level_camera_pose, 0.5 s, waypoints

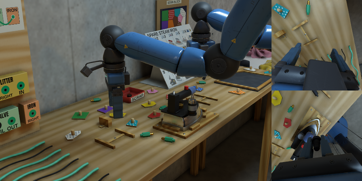R 234 349 1199, 1 100 0, 99 -1 12, 25. L -71 394 973, 0 100 0, 19 0 -98, 94. Base. Camera 536, -1 33 95, 100 2 0
R559587550501600500599499512025 L482599493500600500519500402094 B500500500

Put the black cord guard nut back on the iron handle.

R537586529500600500548500588016
